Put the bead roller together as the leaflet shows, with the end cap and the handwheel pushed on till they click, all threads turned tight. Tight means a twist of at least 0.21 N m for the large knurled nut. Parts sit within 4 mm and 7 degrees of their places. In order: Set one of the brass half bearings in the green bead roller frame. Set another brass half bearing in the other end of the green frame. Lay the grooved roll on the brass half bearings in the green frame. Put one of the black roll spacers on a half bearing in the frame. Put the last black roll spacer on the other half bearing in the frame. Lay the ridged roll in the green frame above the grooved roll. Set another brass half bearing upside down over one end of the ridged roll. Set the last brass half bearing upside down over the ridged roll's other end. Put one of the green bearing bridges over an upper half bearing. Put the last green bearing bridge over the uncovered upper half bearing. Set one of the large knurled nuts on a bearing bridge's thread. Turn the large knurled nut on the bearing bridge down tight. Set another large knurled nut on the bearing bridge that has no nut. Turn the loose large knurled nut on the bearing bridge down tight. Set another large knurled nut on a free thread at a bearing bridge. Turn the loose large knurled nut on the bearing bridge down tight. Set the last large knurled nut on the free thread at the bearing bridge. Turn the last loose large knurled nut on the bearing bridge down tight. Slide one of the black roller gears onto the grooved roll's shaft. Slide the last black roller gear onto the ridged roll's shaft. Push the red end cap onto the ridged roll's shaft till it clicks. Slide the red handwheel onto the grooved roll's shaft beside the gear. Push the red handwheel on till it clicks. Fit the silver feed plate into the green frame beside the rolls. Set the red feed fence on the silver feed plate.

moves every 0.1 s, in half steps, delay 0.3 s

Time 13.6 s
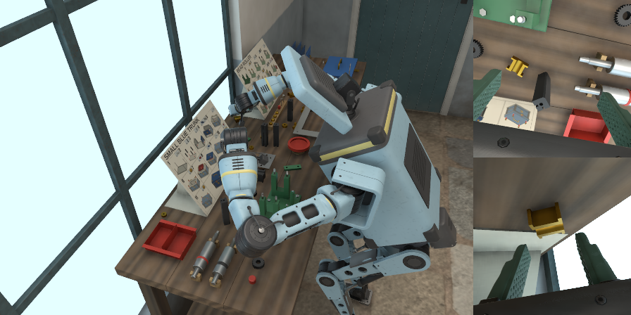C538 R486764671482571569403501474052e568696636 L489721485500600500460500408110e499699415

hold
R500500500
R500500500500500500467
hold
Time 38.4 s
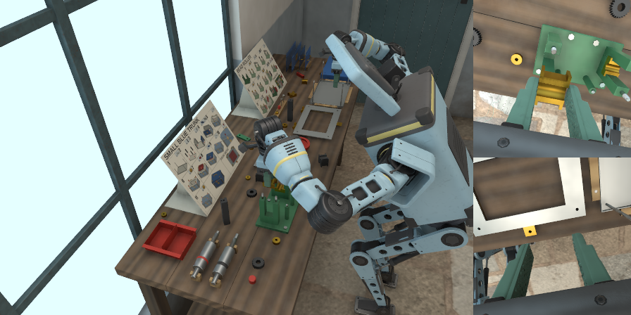C538 R608722659500600500536500593046e676698678 L514716489500600501538499592032e550693428

hold
L498524500
L496548497
L498552498
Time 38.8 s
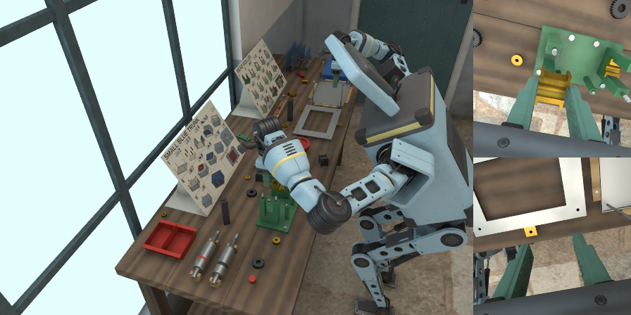C538 R608722659500600500536500593046e675698677 L514717489500600501538499592032e550693428

L500540500
L500522500
L500510500
hold
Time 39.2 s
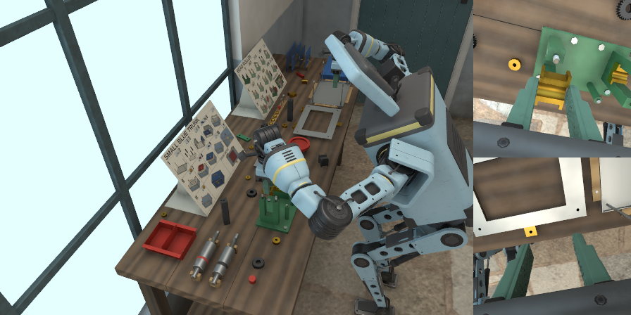C538 R608722659500600500536500593046e676698677 L513726489500600501538499592032e551697426

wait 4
L500502500
L500506500500502502500
L500510500
L502510500
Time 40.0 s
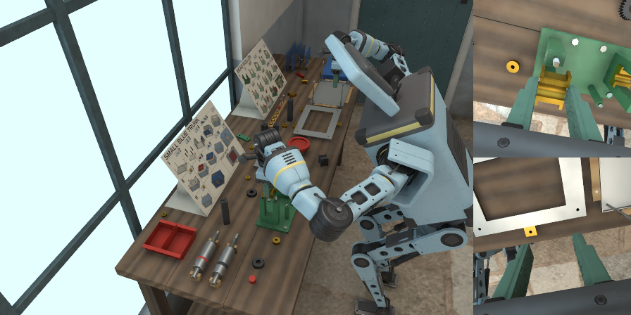C538 R608722659500600500536500593046e676698677 L513728489500600501538499592032e551698425

L502510500
L500512500
L500512500
L500510500
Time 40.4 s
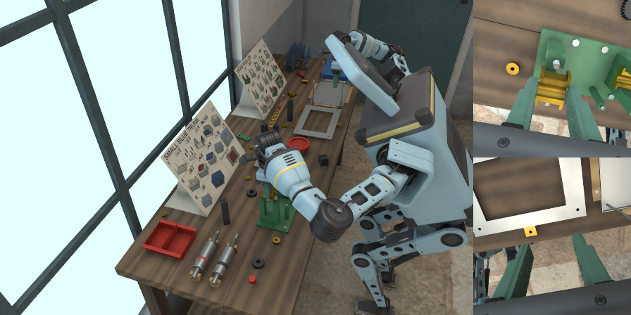C538 R608722659500600500536500593046e676698677 L513730489499600501539499592032e551699425

L500508500
L500510500
L500510500
L500510500
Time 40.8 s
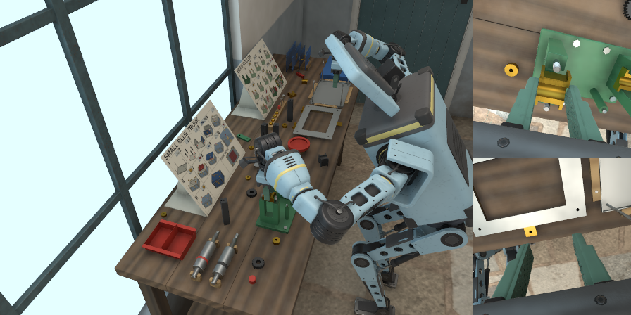C538 R608722659500600500536500593046e676698677 L513732489499600501539500592032e552700424

L500510500
L500512500
L500500500
hold
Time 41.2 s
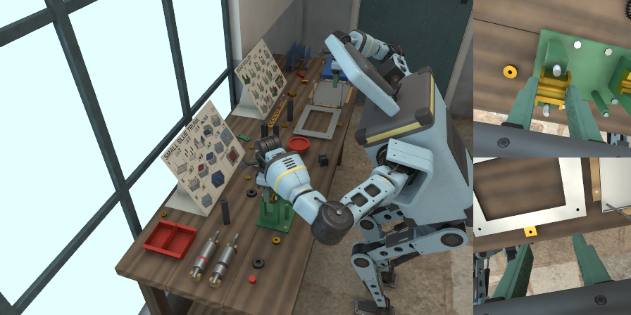C538 R608722659500600500536500593046e676698677 L513734489499600501539500592032e552700424

hold
L500498500
hold
hold
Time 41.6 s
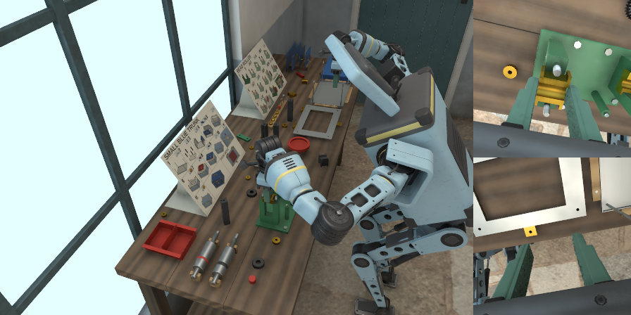C538 R607722659500600500536500593046e676698677 L513735488499600501539499592032e552700424

hold
L498500498498500502500
L498502498
L500502498
hold
L502500500
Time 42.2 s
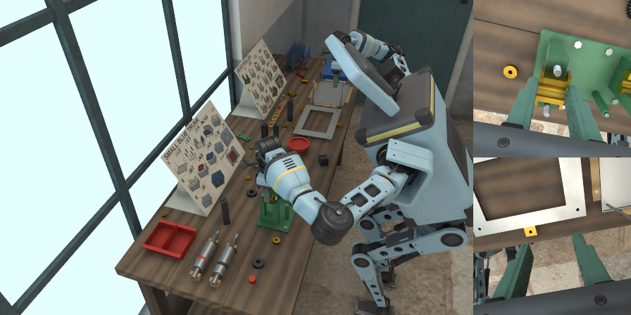C538 R608722659500600500536500593046e676698677 L513734488499600500539500592032e552700424

hold
L500500502500500500500
hold
hold
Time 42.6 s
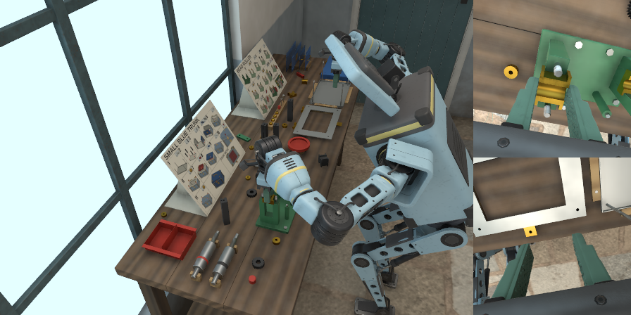C538 R608722659500600500536500593046e676698677 L513735488499600500539501592032e552700424

L498498502
hold
L498498500
L498498498
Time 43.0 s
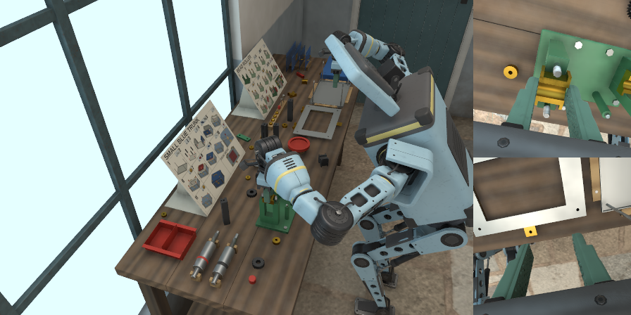C538 R608722659500600500536500593046e676698677 L513735488499600500539500592032e552700424

hold
L500500500
L500502500
L500504500
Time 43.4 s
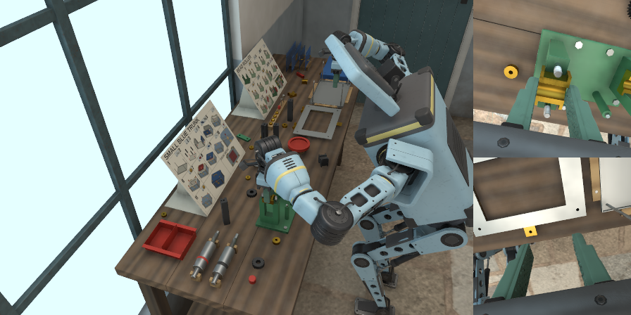C538 R608722659500600500536500593046e676698677 L513735488499600500539500592032e552700424

L500504500
L500504500
L500504500
L500508500
L500510500
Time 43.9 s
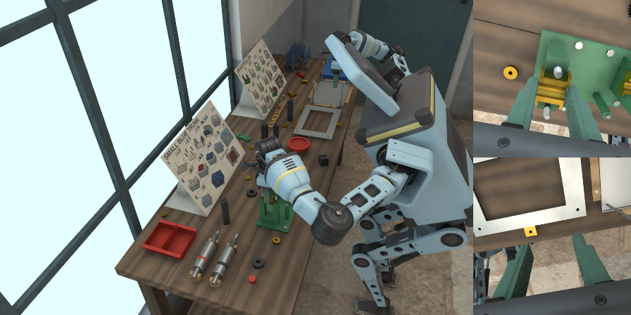C538 R608722659500600500536500593046e676698677 L513736488499600500539500592032e552701424

L500510500
L500510500
L500510500
L500510500
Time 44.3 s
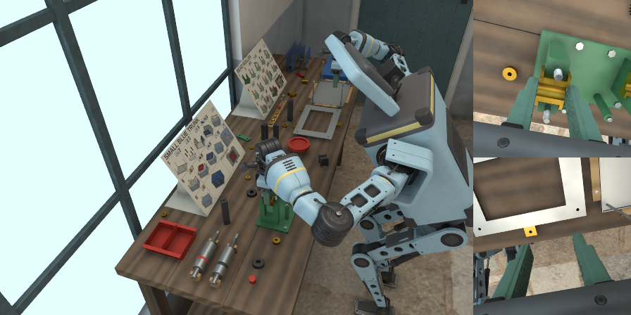C538 R608722659500600500536500593046e676698677 L513737488499600500539500592032e552701424

L500510500
L500510500
L500510500
L500510500
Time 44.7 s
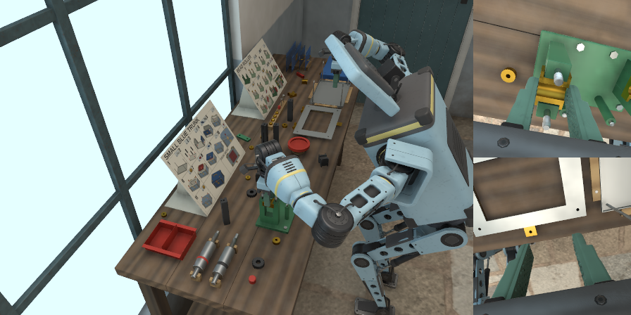C538 R608722659500600500536500593046e676698677 L513740488499600500539500592032e552702423

L500510500
L500508502
L500508502
L500510500
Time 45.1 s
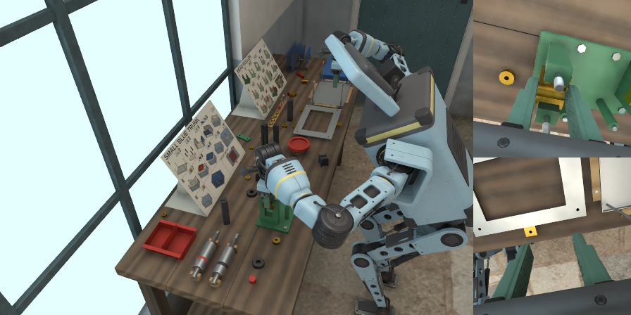C538 R608722659500600500536500593046e676698677 L513742488499600500539501592032e552703423

L500512500
L500510500
L500510500
L500510500
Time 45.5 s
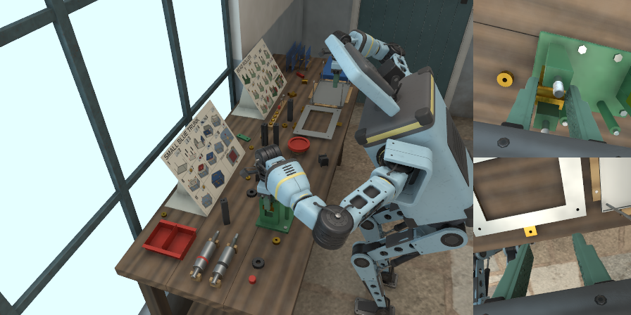C538 R608722659500600500536500593046e676698677 L513744488499600500539500592032e553704423

L500510500
L500508500
L500510502
L500510502
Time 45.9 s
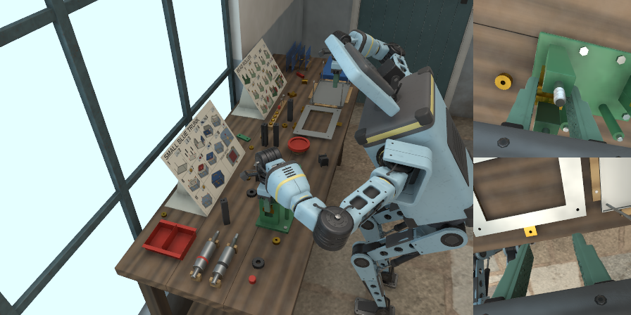C538 R608722659500600500536500593046e676698677 L513747488499600500539500592032e553705423

L500510500
L500510500
L500510500
L498508500
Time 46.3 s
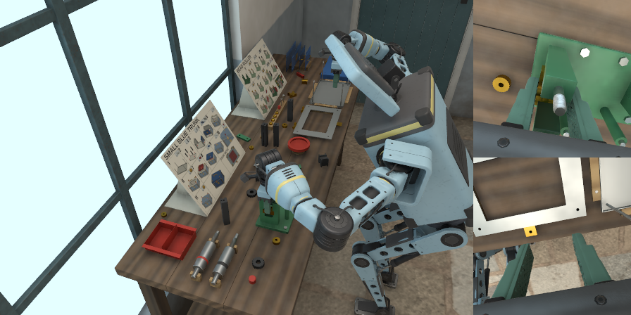C538 R608722659500600500536500593046e676698677 L513749489499600500539501592032e553705423

hold
hold
L500500502500500500514
hold
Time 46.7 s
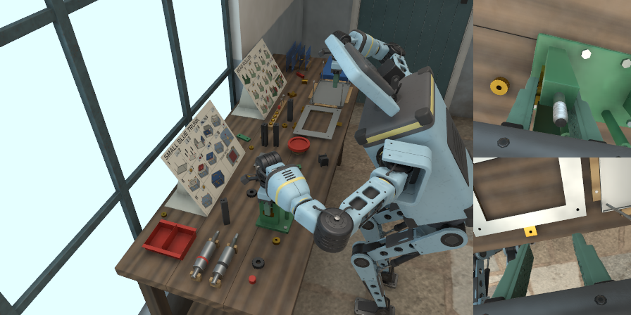C538 R608722659500600500536500593046e676698677 L513751488499600500539500592032e553706423

hold
hold
hold
L500482498
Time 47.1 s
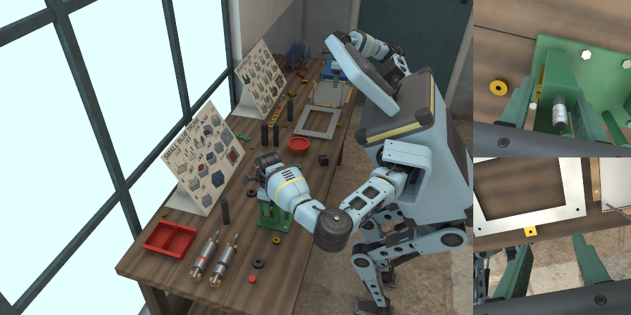C538 R608722659500600500536500593046e676698677 L513751489499600500539500592046e553706423

L500454500
L500432500e495476505
L500422500e496472509
L493418493e494474511
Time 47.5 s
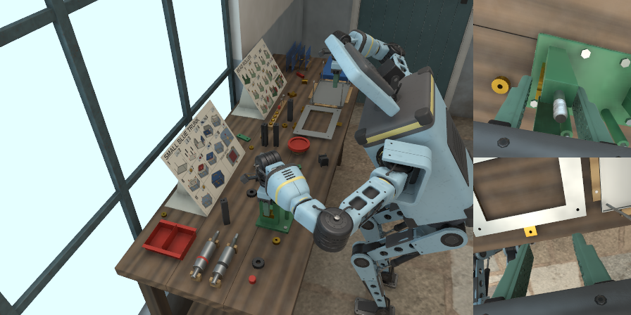C538 R608722659500600500536500593046e676698677 L513748488499600500539500592046e553705423

L485416483e494474511
L465442462500482500500e499482504
L445478440500458500505e505496495
L430512423500434500500e508508489
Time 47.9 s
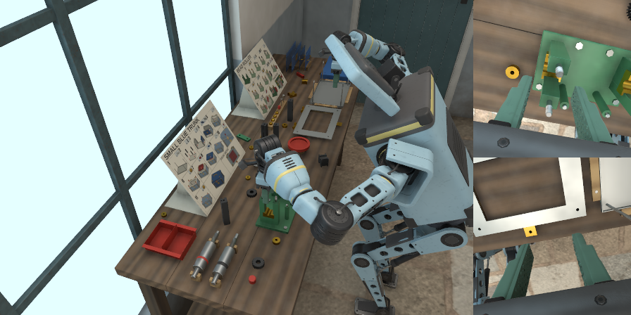C538 R608722659500600500536500593046e676698677 L512729487499600500539500592046e551699425

L425524416498418500500e505506493
L427528418498408500500
L430530423498406500500
L428532422498404502500
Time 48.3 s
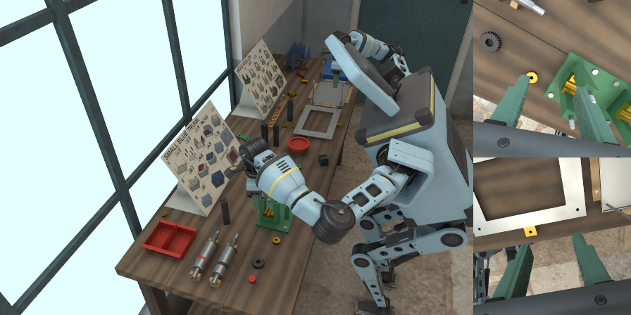C538 R608722659500600500536500593046e676698677 L498728472500600500495500600051e553699423

L426532420498406502500
L430540423498412502500
L435554428498424502500e479506524
L453556450498448502500e484506521
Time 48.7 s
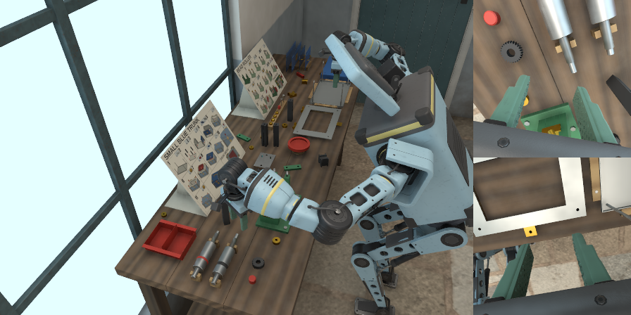C538 R608722659500600500536500593046e676698677 L484734457501600500438501578051e551700425

L476550475498474502500
L493536493500490502500
L500516500500498502500
hold
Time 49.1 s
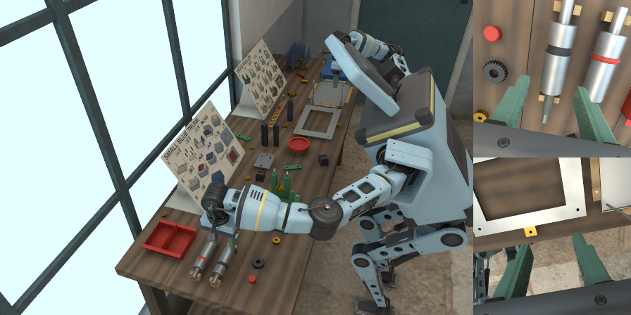C538 R608722659500600500536500593046e676698677 L472746444502600500408501540051e547702430

hold
L498522498
L496544497
L496554497500498502500
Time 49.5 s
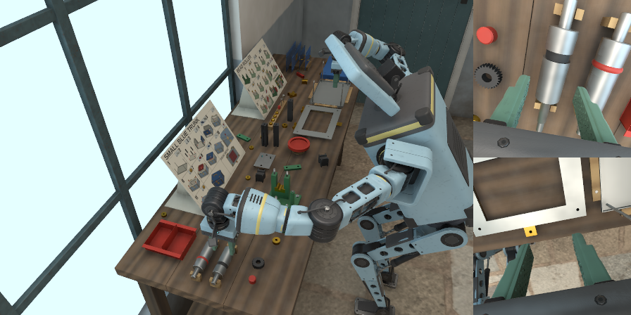C538 R608722659500600500536500593046e676698677 L472748444501600500408501539051e547703430

L498550500
L500542500
L500534500
L500520500
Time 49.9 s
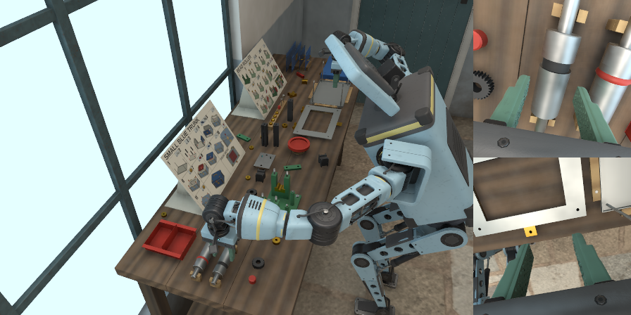C538 R608722659500600500536500593046e676698677 L472757444500600500408500539051e547706429

hold
L500500500
L500500500500500500476
hold
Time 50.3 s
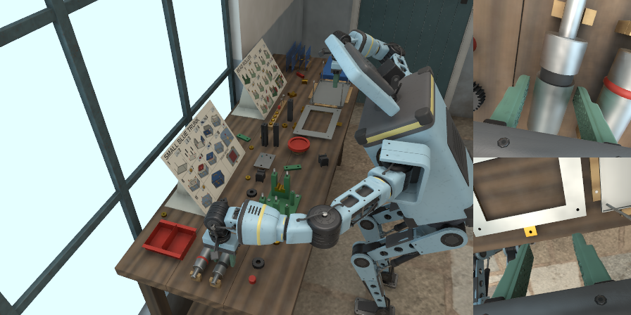C538 R608722659500600500536500593046e676698677 L472763444500600500408500539051e548709429

hold
hold
hold
hold
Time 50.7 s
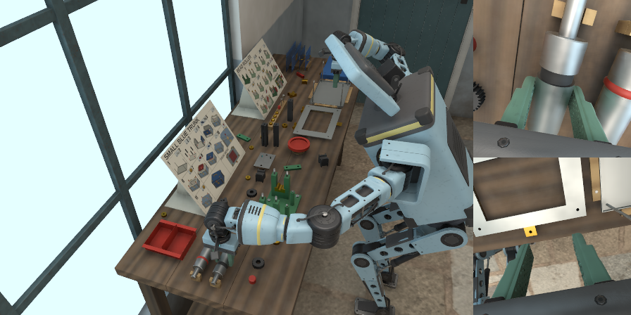C538 R608722659500600500536500593046e676698677 L472763444500600500408500538039e548709429

L500472500
L500442502
L504406509
L515382519e500460500
L525384536e503460496
L537398550e507466495
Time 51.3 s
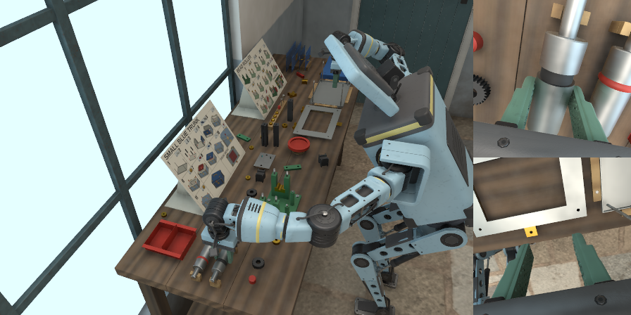C538 R607722659500600500536500593046e676698677 L472756444500600499408501538039e547707429

L548418565e510474492
L557430573e512480490
L562444580
L565452584
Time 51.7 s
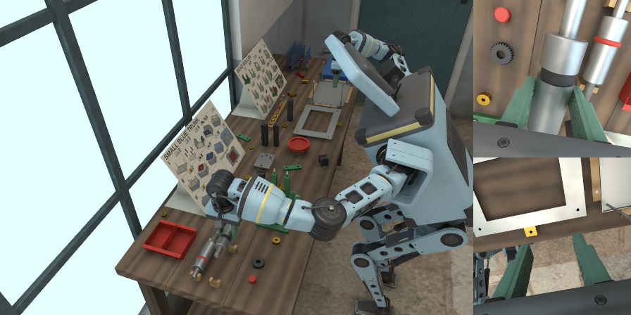C538 R607722659500600500536500593046e676698677 L479733454500600499408500539039e549699427

L568462589
L570470589502500500500
L570478589e494492509
L572482590e491486515
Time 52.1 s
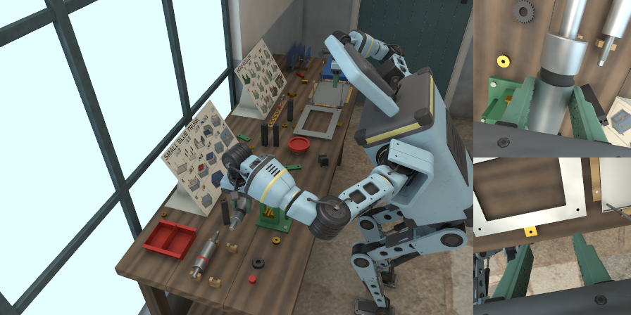C538 R607722659500600500536500593046e675698678 L493724471500600499408500538039e550697427

L571486592e485488522
L570490589e483490525
L565496584502502500500e482490527
L558504575e482492529
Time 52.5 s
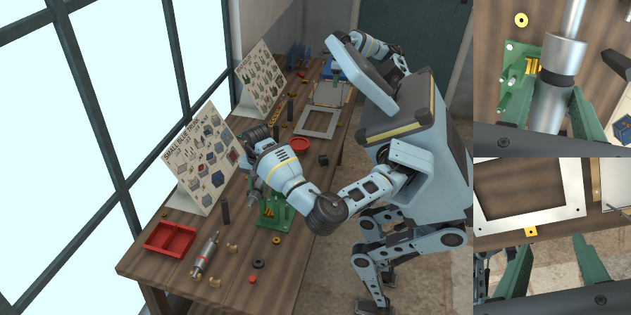C538 R607722659500600500536500593046e676698677 L506721487499600500408500538039e549696429

L541518551e485502522
L521532527e495510503
L506548509e502516492
L502558502e502520492
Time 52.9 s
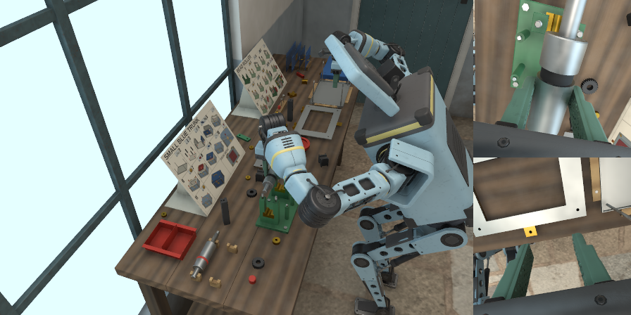C538 R607722659500600500536500593046e676698677 L519723504499600500408499539039e545694435

L502560500e502522492
L502556500
L502548500
L502538500
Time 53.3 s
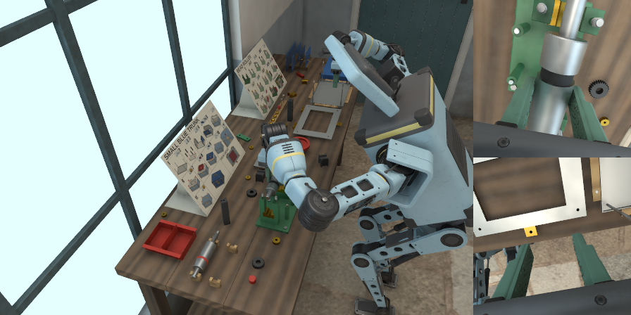C538 R607722659500600500536500593046e676698677 L520737506499600500408499539039e544699434

L500518500
hold
hold
hold
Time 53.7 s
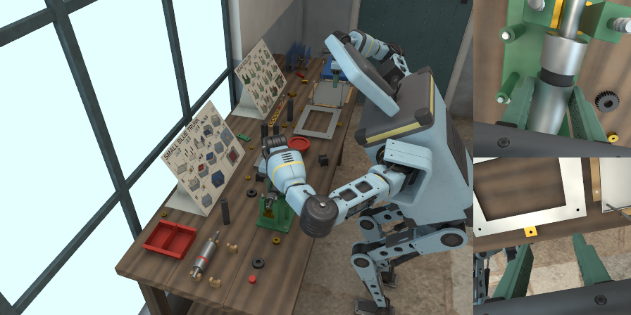C538 R607722659500600500536500593046e676698677 L520747506499600500408499539039e545702433

hold
hold
L502492500
hold
L502492500
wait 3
L502496500
L502498500498498502500
L502500500
L502500500
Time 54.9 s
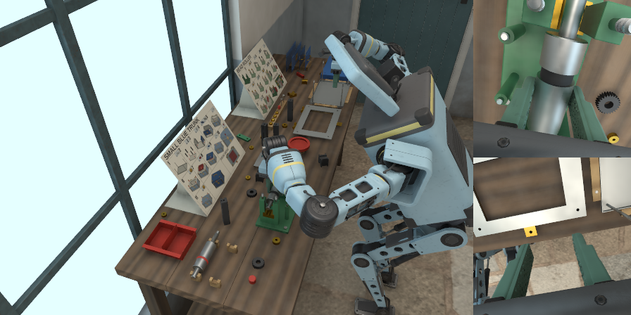C538 R607722659500600500536500593046e676698677 L520747506499600500408499539039e545703433

L502502500
L502502500
L500502500
L500502500
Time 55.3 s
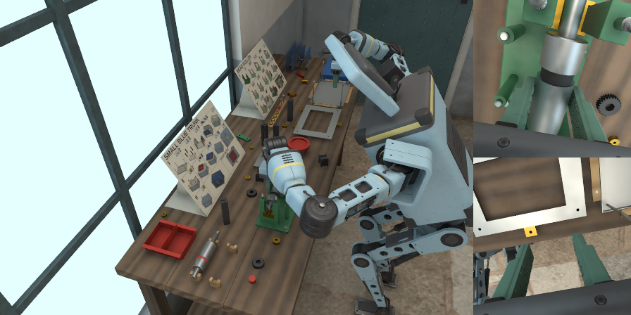C538 R607722659500600500536500593046e676698677 L521748506499600499408499538039e545703433

L500504500
L502504500
L502502500
L502502500
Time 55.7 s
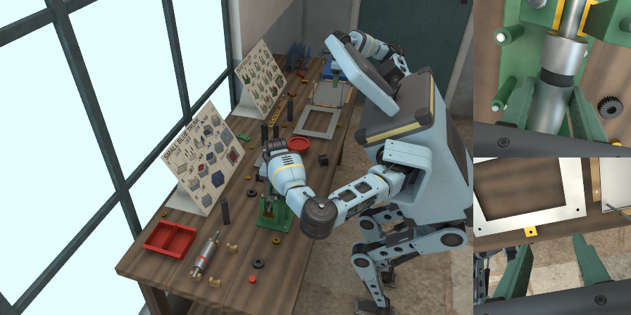C538 R607722659500600500536500593046e676698677 L521751506499600499408499538039e545704433

L500504500
L500504500
L500502500
L502500500
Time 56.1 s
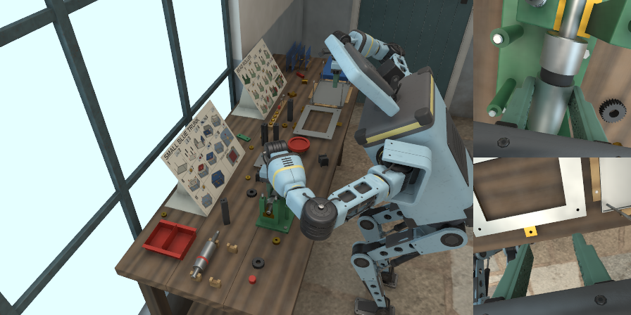C538 R607722659500600500536500593046e676698677 L521753506499600499408499538039e545705433

hold
hold
L500494500
hold
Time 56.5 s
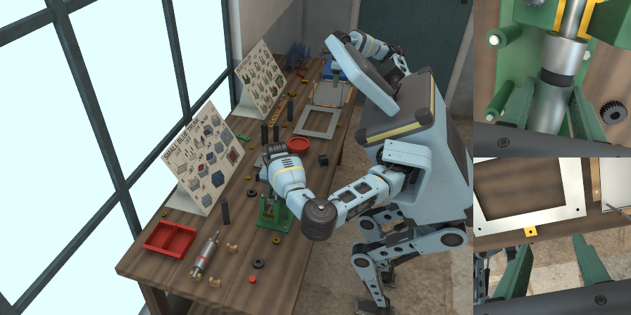C538 R608722659500600500536500593046e676698677 L521754506498600500408499538039e545705433

hold
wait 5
L502500500500500500515
hold
hold
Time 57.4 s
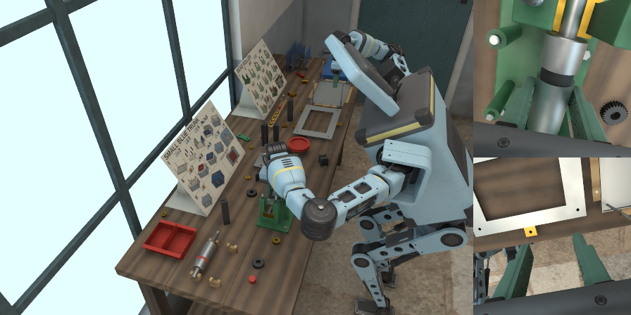C538 R607722659500600500536500593046e676698677 L521754506499600499408499538039e545705433

hold
L500496500
L500472500
L500442500
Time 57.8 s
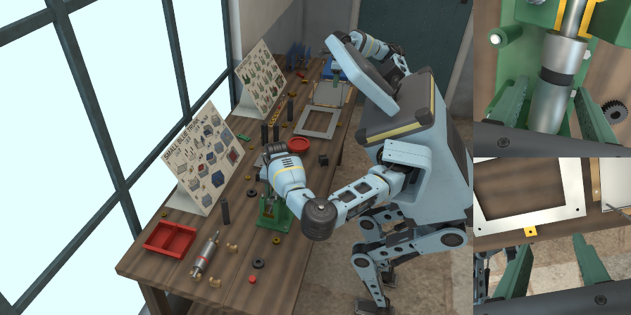C538 R608722659500600500536500593046e676698677 L521754506499600500408499538054e545705433

L500412500500496500500
L503396505500490500500
L520402524500488500500e488456528
L542426547500488500500e481458543
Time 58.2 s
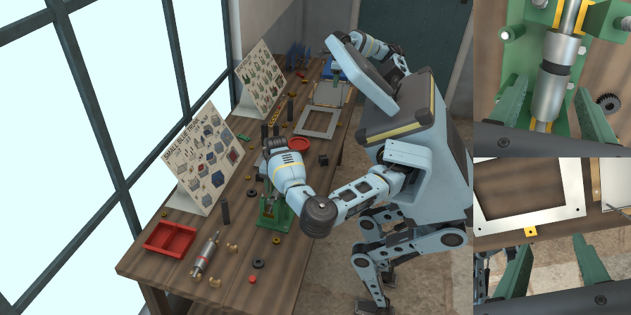C538 R608722659500600500536500593046e676698677 L521742506499600500407499537054e544702434

L563466572500484500500e477466555
L578500587500482500500
L584520592500480498500
L584524592500480498500
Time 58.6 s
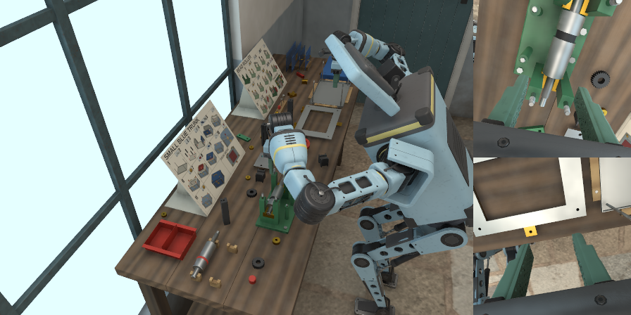C538 R608722659500600500536500593046e676698677 L527726513498600500404499529054e542695439

L584530592500480498500
L583530594500478498500e480488602
L583528594502478500500e487484606
L583528594502480500500e496484613
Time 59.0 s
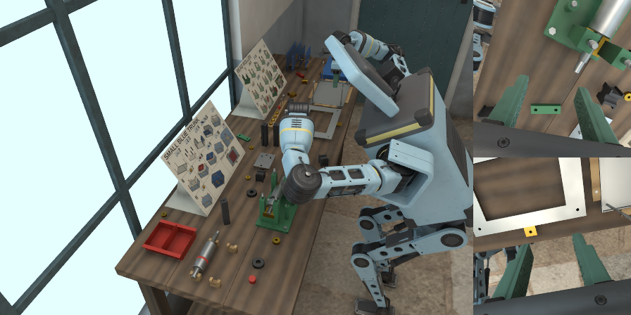C538 R608722659500600500536500593046e675699678 L545731533499600499401499515054e536691456

L584530592502482498500
L580534589500484498500
L575544584500486498500
L563552572502488500500
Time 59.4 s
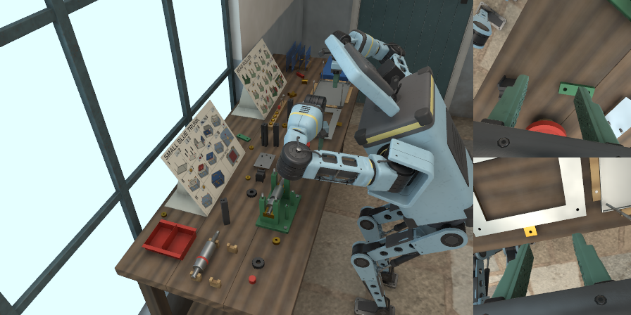C538 R608722659500600500536500593046e675698677 L563737553499600499400499500054e533688479

L538552542502492500500
L513546515e504520523
L502526502e500506502
L498510500e500502500
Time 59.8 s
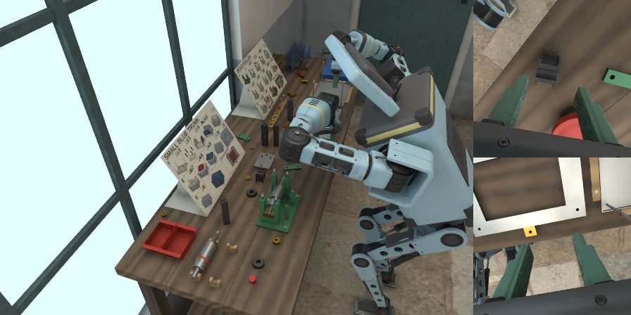C538 R608722659500600500536500593046e675698678 L579748570500600499401500489054e537692506

hold
hold
L500500500
hold
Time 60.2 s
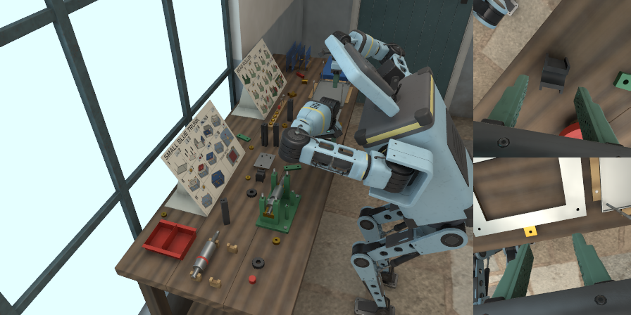C538 R608722659500600500536500593046e676698677 L579752571500600500401500489054e537693506

L500510500
L498526498
L498536498500498500500
L498536500
L500534500502500500500
